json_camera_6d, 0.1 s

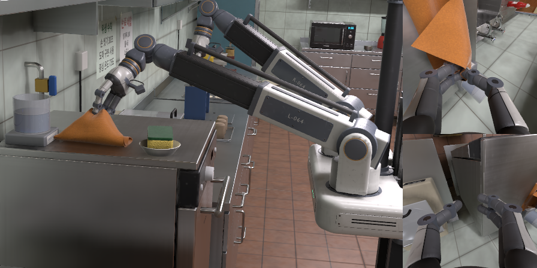R -36 -182 2071, -25 96 -8, -16 -12 -98, 28, tips 0 -23 146, 12 22 147, -12 22 147. L -289 -65 1687, -53 74 -42, -14 -56 -81, 0, tips 0 -9 140, 12 -15 144, -12 -17 145. Camera 1632, 4 -97 -25
{"right": {"position": [-0.036, -0.182, 2.071], "rotation": [0.954, 0.237, -0.183, -0.157, -0.123, -0.980], "gripper": 0.028, "thumb": [0.000, -0.023, 0.146], "index": [0.012, 0.022, 0.147], "middle": [-0.012, 0.022, 0.147]}, "left": {"position": [-0.289, -0.065, 1.687], "rotation": [0.838, 0.372, -0.400, -0.139, -0.564, -0.814], "gripper": 0.000, "thumb": [0.000, -0.009, 0.140], "index": [0.012, -0.015, 0.144], "middle": [-0.012, -0.017, 0.145]}}

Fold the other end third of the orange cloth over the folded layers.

{"right": {"position": [-0.036, -0.182, 2.071], "rotation": [0.954, 0.237, -0.183, -0.157, -0.123, -0.980], "gripper": 0.028, "thumb": [0.000, -0.024, 0.146], "index": [0.012, 0.021, 0.147], "middle": [-0.012, 0.022, 0.147]}, "left": {"position": [-0.289, -0.065, 1.687], "rotation": [0.837, 0.373, -0.401, -0.140, -0.563, -0.814], "gripper": 0.000, "thumb": [0.000, -0.023, 0.130], "index": [0.012, -0.005, 0.140], "middle": [-0.012, 0.001, 0.138]}}
